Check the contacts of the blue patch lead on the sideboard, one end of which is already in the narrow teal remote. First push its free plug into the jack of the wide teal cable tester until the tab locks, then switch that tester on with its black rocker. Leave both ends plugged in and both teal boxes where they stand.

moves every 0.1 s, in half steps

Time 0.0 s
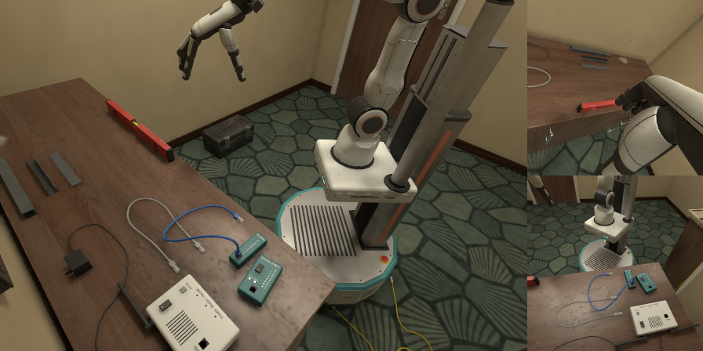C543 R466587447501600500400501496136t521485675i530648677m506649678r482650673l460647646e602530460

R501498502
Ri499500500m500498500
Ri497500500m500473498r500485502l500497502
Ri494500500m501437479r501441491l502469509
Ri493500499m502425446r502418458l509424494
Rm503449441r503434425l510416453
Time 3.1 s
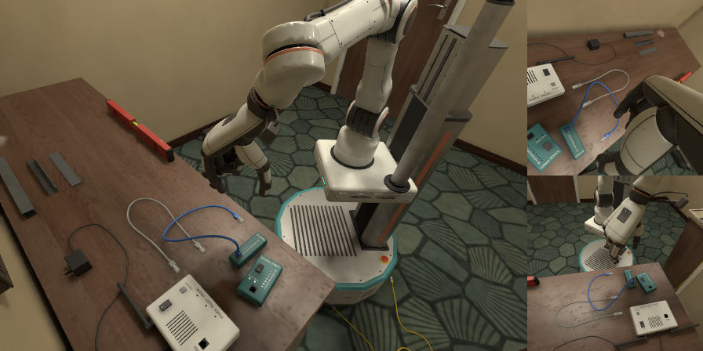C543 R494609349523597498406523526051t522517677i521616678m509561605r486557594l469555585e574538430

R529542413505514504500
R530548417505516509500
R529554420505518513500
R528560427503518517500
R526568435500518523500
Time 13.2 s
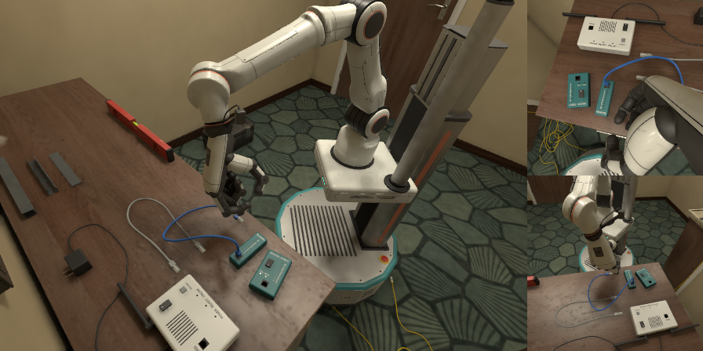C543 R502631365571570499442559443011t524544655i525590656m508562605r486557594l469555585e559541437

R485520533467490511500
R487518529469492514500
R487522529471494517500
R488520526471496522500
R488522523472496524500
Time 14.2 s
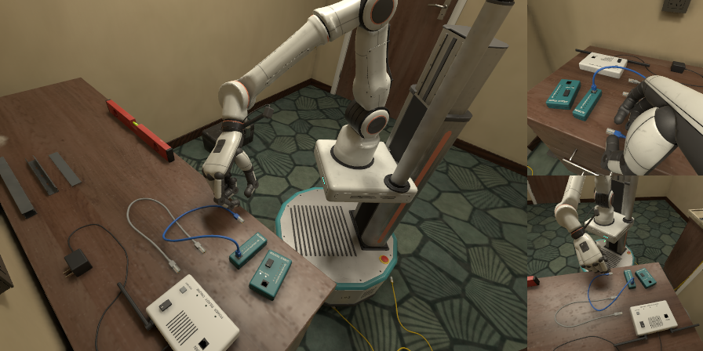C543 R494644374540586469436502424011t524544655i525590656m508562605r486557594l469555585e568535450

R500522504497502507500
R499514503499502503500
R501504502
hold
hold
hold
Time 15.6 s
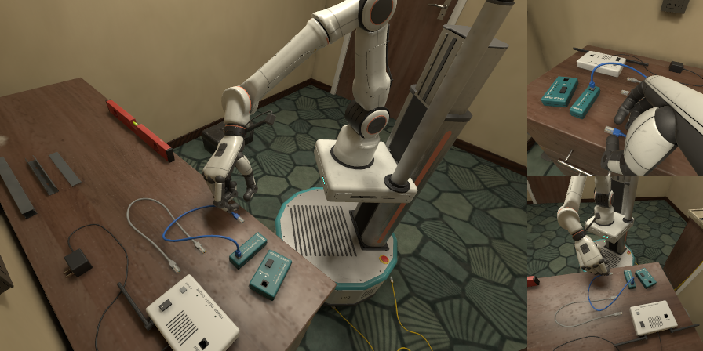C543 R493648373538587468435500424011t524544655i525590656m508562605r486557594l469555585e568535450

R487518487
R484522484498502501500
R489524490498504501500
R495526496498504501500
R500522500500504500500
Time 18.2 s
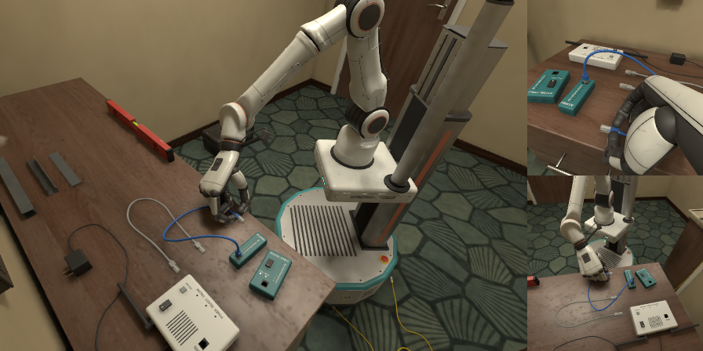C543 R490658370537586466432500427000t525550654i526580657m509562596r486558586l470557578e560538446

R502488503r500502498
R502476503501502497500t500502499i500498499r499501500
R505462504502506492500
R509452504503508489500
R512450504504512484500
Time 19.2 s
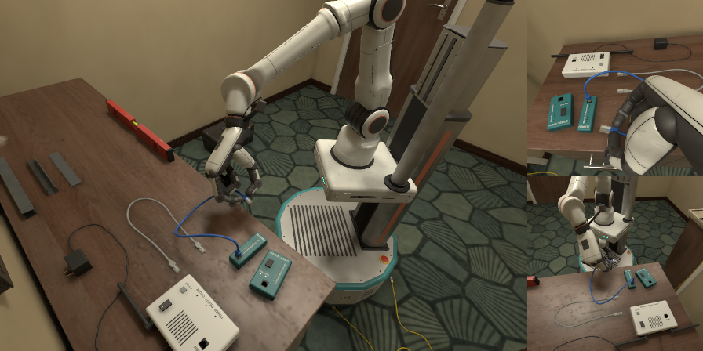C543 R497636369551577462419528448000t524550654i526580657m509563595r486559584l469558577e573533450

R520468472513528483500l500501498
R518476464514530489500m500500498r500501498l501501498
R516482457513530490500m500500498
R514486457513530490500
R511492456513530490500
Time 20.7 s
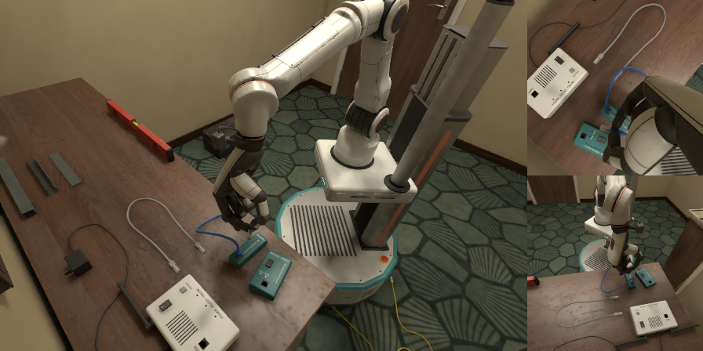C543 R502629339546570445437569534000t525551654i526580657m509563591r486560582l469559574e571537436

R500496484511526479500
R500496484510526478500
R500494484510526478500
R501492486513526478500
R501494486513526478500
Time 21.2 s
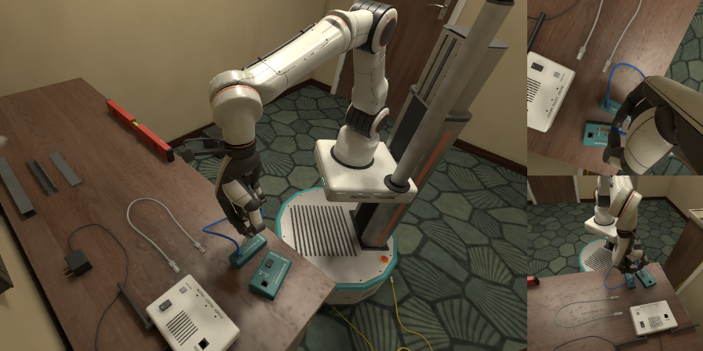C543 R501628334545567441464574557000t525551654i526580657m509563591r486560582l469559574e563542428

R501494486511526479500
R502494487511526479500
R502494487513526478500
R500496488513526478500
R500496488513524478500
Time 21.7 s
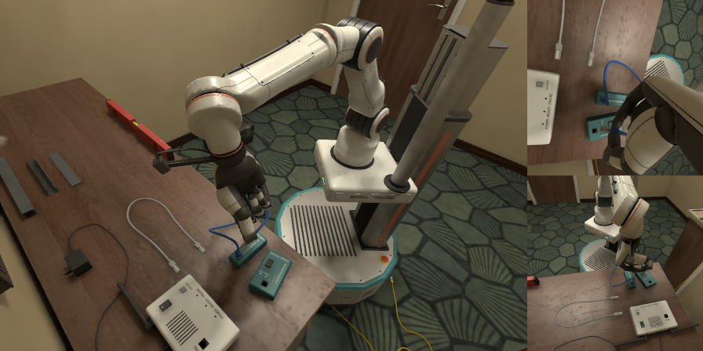C543 R501627330542566438495570571000t525551654i526580657m509563591r486560582l469559574e556550420

R500494488513526478500
R500494488514526480500
R503494489514526480500
R503496489512526481500
R501496490512528481500
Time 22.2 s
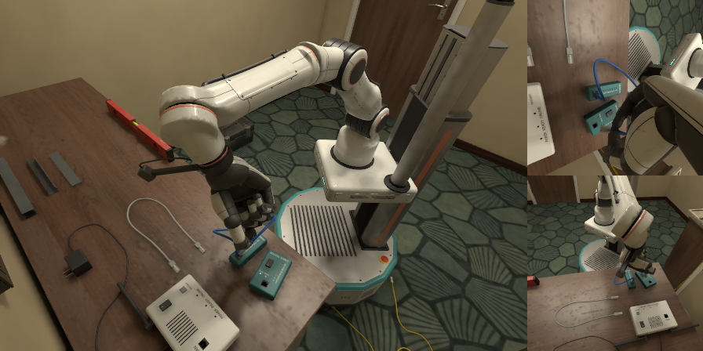C543 R500626327538567437524559577000t524551654i526580657m509563591r486560582l469559574e548560413

R504496491512528481500
R504496491512526481500
R504496491512528481500
R502496492513528483500
R505496492513528483500
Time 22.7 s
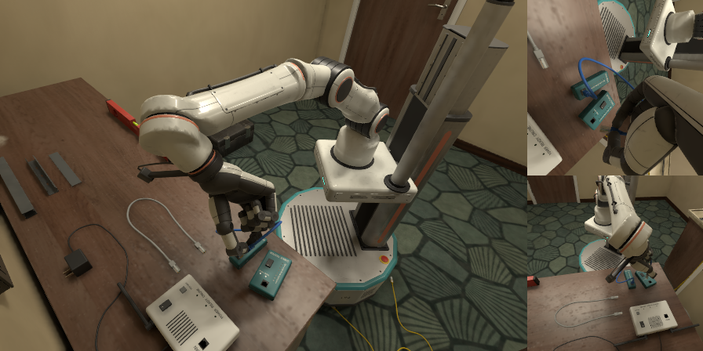C543 R500625323532570437556540573000t524551654i526580657m509563591r486560582l469559574e542569409

R505496492513530483500
R505498492511530484500
R506498494510528485500
R505498497505518492500
R503498501501506497500
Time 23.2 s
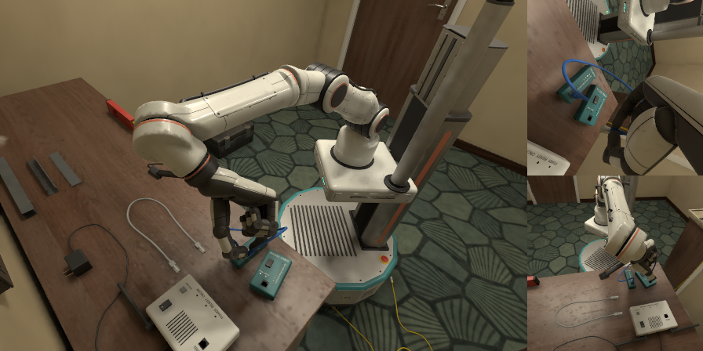C543 R501625321526573437575526561000t524551654i526580657m509563591r486560582l469559574e540573408

hold
hold
hold
R506498499504514495500
R509498495508530490500
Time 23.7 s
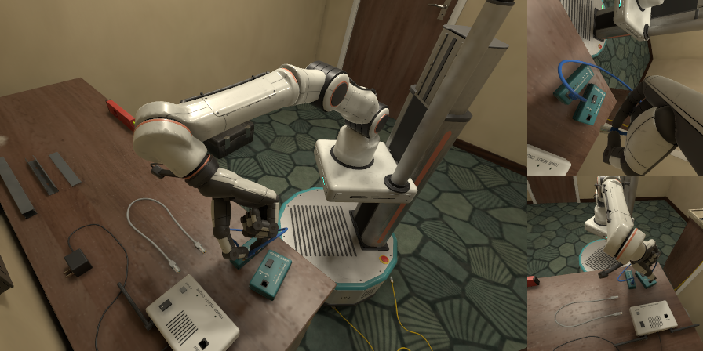C543 R501625321523574437580522555000t524551654i526580657m509563591r486560582l469559574e540572409

R509498495507534489500
R510498497505534490500
R511500498504536491500
R512500497504536491500
R513502499502536492500
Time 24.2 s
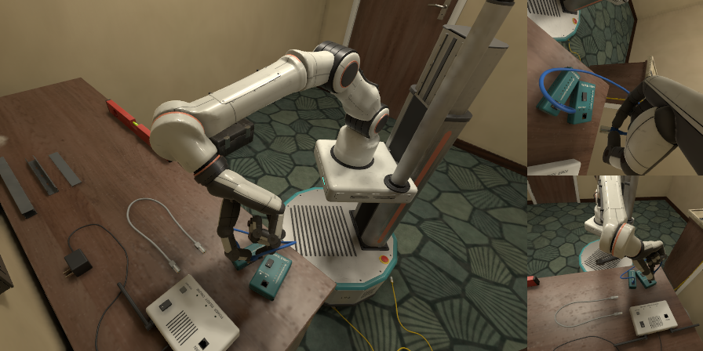C543 R503626319509576436596511527000t524551654i526580657m509563591r486560582l469559574e544562414

R513502499499536491500
R514504501496536493500
R514506501494536494500
R515506502489536493500
R515508502484532493500
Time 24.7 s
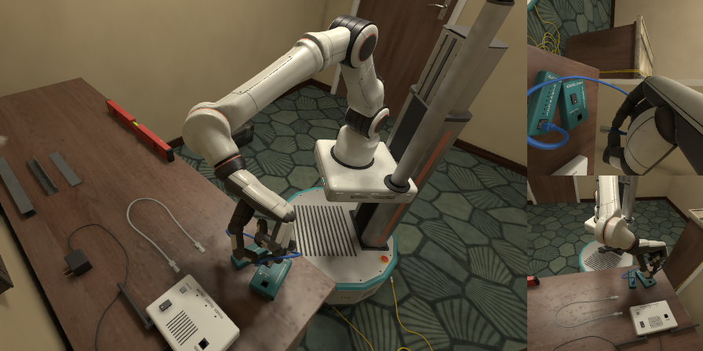C543 R506629318492573432600504492000t524551654i526580657m509563591r486560582l469559574e553550423

R516512504483532494500
R518512503483532494500
R518514503484532496500
R516518504486534497500
R516524504491532496500
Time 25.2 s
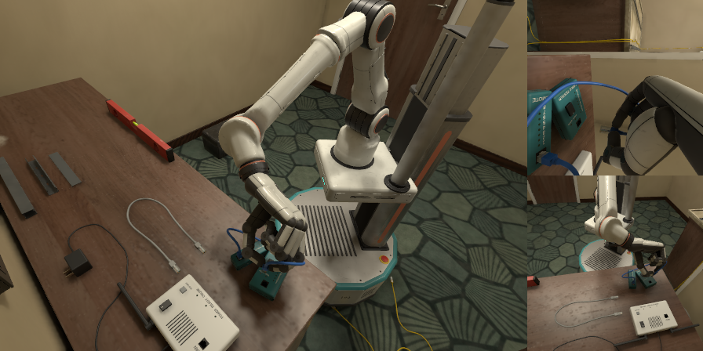C543 R509633318473564428592496462000t525551654i526580657m509563591r486560582l469559574e563541432

R514526503493526497500
R511526503499518498500
R507522503503510498500
R504512502504504500500
Rt500502500i500497499m500500501
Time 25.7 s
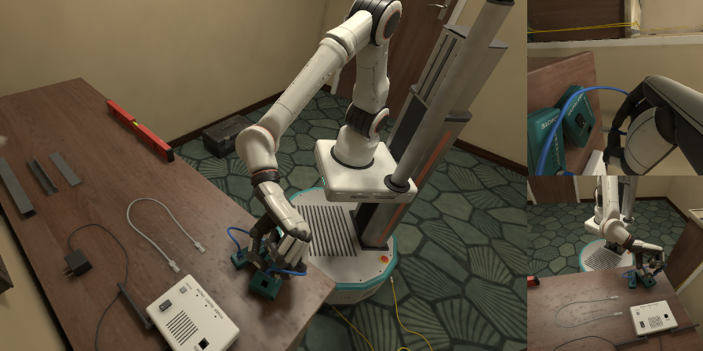C543 R510639318466565433587495451000t524551654i526580657m509563592r486560582l469559574e566539433

R502498503500500500500m500500503r500500502l500499501
Rr500499502l501499502
Rm500499503r500499503l501499502
Rt500503499l501499502
hold
R498506501
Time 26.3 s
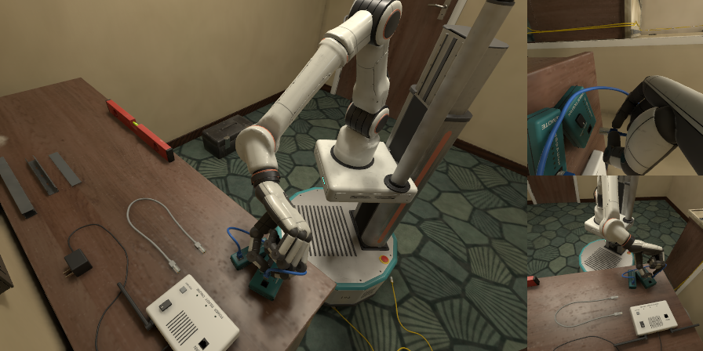C543 R510639318466565433587495451000t524551655i526580657m510562595r486559585l470557577e567539433

R497516502501498502500
R498520501
R501518502
hold
R501500502
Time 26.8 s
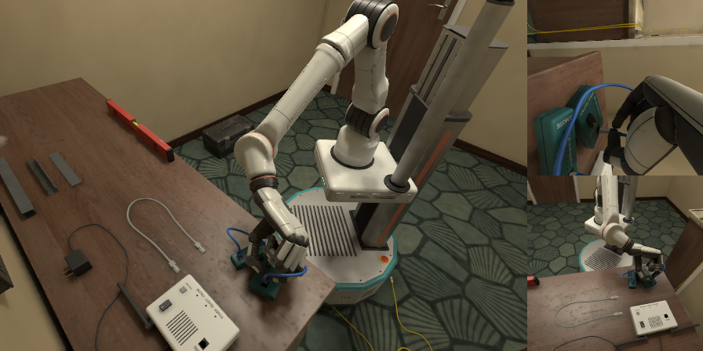C543 R510643318466565433587496451000t524551655i526580657m510562595r486559585l470557578e565540431

R501498502
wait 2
R501500502
R500504500
R501504497
R501500495
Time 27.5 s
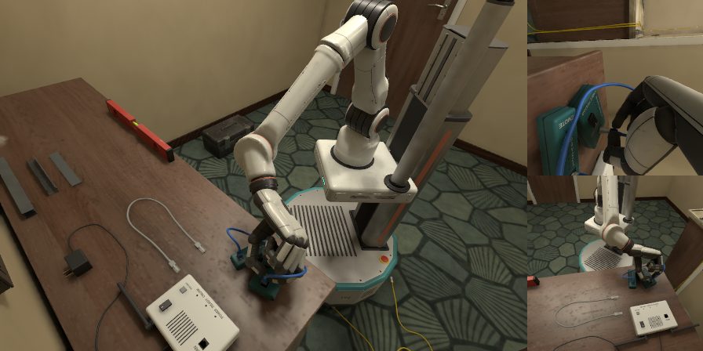C543 R509644318466566433587496451000t524551655i526580657m510562595r486559585l470557578e564541431

R502500496
R502500496
R502500499
R501500502
R500502504
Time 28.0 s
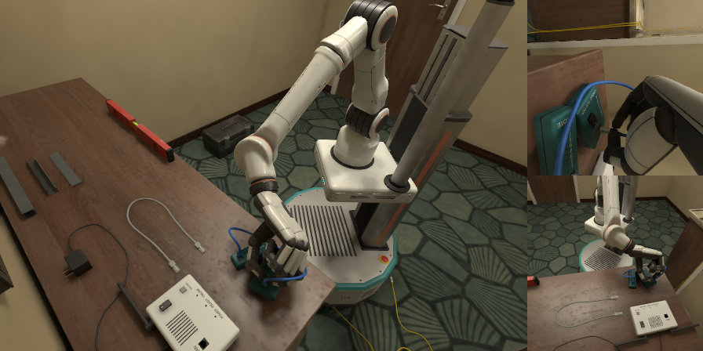C543 R510645317466566433587496452000t524551655i526580657m510562595r486559585l470557578e564541430

R500502507
hold
hold
hold
R503500505489500504500
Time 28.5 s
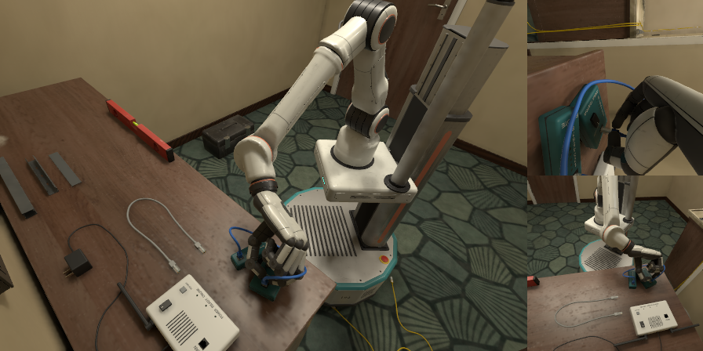C543 R509645317466566433587496451000t524551655i526580657m510562595r486559585l470557578e564541430

R506502510477498509500
R504504511479498508500
R501504509485500507500
R500504504
hold
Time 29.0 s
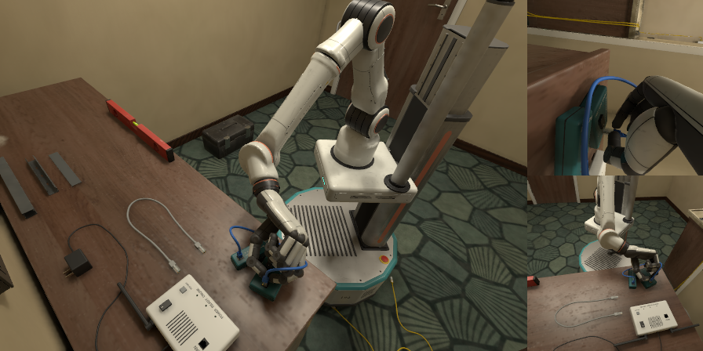C543 R510646319463553424588494453000t524551655i526580657m510562595r486559585l470557578e563541431

hold
hold
R501496502
R503494501
R503492498514500501500
R502492496528500500500
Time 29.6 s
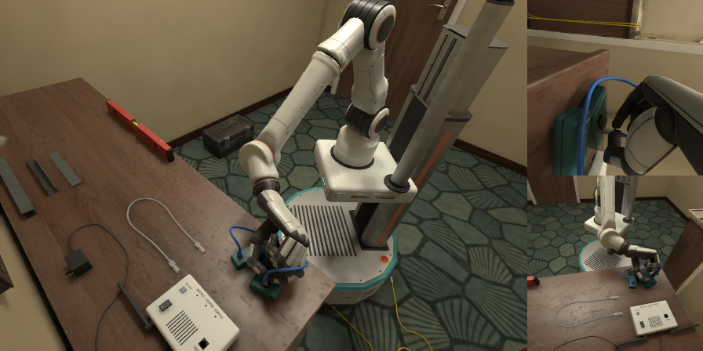C543 R510646318463556426588496453000t524551655i526580657m510562595r486559585l470557578e564541431

R502492499521500499500
R501496502
Ri501496499
Ri501497499
Rm500500501
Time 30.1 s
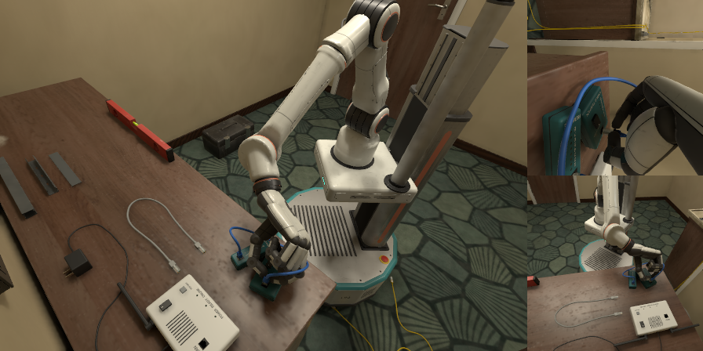C543 R510645318463563432588500453000t524551655i526579657m510562596r486559585l470557578e565540431

Ri500497498
R499500503
R500500500
hold
R502500499
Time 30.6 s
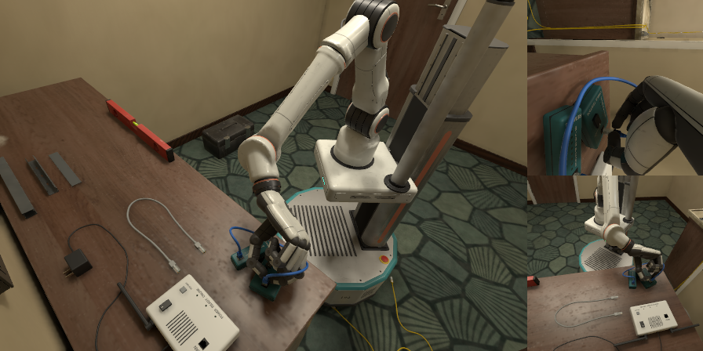C543 R510646318463563431588500453000t524551655i526579657m510562596r486559585l470557578e565540431

hold
hold
R501498502
R501500502
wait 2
R501498502
hold
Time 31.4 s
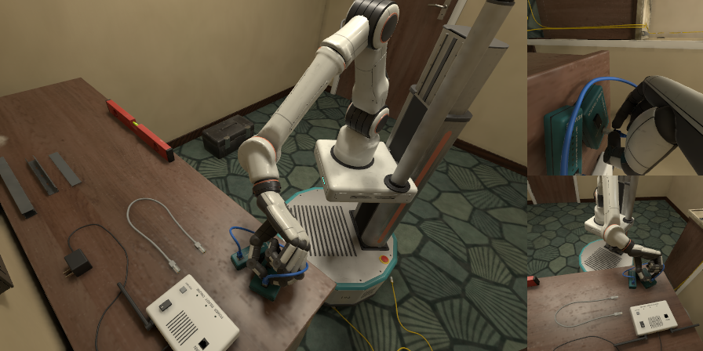C543 R510646318463563431588500453000t524551655i526579657m510562596r486559585l470557578e565541431

hold
hold
R503500501
hold
R501502502
hold
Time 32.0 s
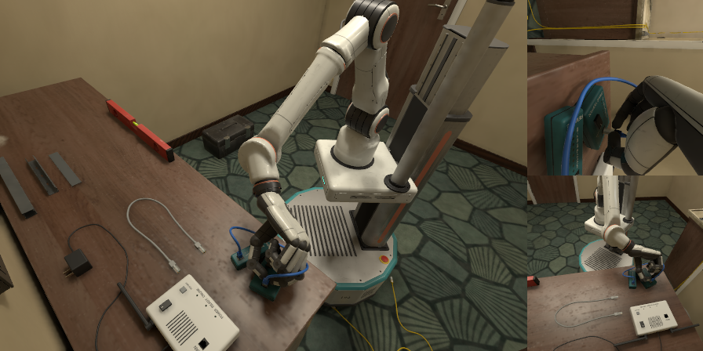C543 R510647318463563431588500453000t524551655i526579657m510562596r486559585l470557578e565541431

hold
hold
R501498502500504500500
R503498501500508500500
R503498501500508500500
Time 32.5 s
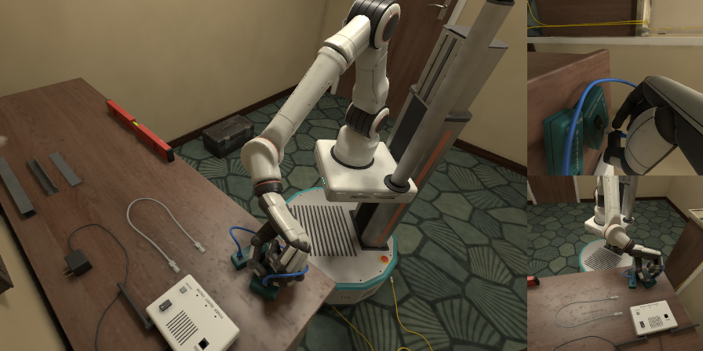C543 R510647318461563433586500450000t524550655i526579657m510562596r486559585l470557578e565540431

R501498502500508500500
R501498502498506501500
R503498501498506501500
hold
R503500501500504500500
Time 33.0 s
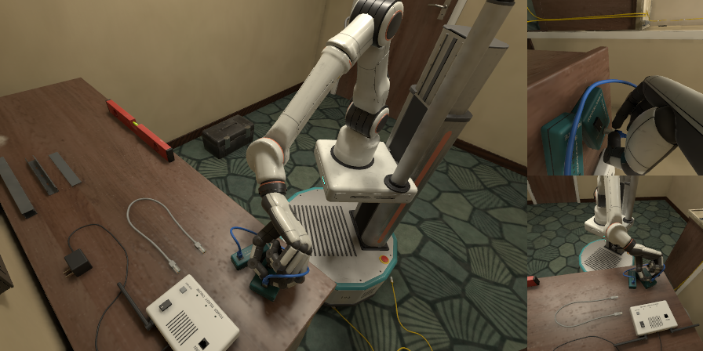C543 R510647318457563435584500445000t524550655i526579657m510562596r486559585l470557578e567539432

hold
hold
hold
hold
Rt501504498
Ri501496499
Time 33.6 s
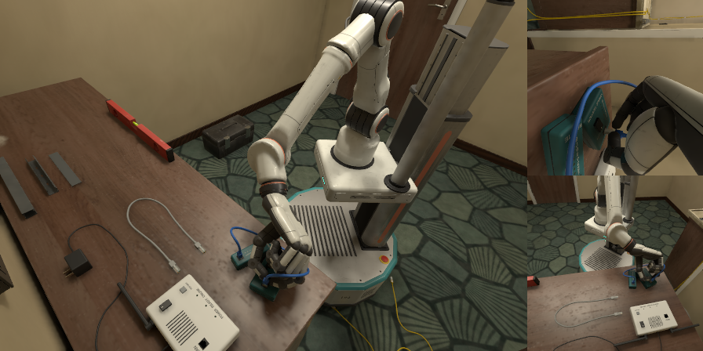C543 R510647318457563435583500444000t524551655i526579657m510562596r486559585l470557578e567539432

Rm499501499r500500499
Rl500501499
hold
hold
R501498502500502500500
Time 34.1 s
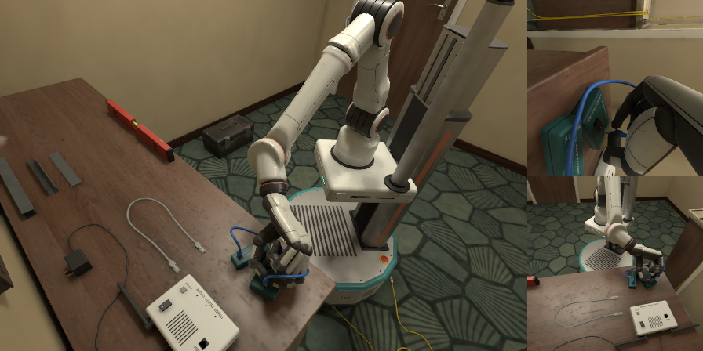C543 R510647318457563435583500444000t524551655i526579657m509563595r486559585l469558577e567539432

R501498502500506500500
R503498501500506500500
R501498502500506500500
R501498502500506500500
R501500502500506500500
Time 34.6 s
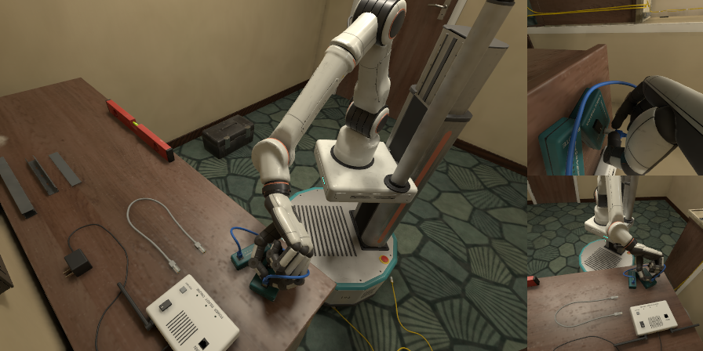C543 R510647318453563438580500440000t524551655i526579657m509563595r486559585l469558577e569538432

hold
R503498501498502501500
hold
R501498502
hold
